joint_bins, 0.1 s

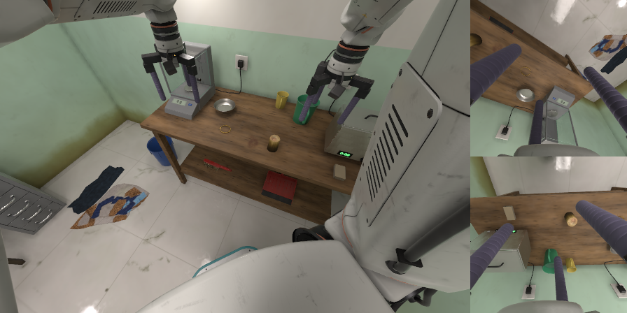R joints 170 -17 -44 119 44 -79 -29, 401 -437 324, 0 0 -100, 0 100 0, 116. L joints 141 -10 35 60 16 -100 66, 645 -62 345, 0 0 -100, 0 100 0, 116. Torso joints 663. Camera 124 -31 634, 56 -24 -79, -39 -92 0

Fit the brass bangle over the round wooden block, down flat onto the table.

128 128 128 128 128 128 128 196 128 128 128 128 128 127 128 255 128
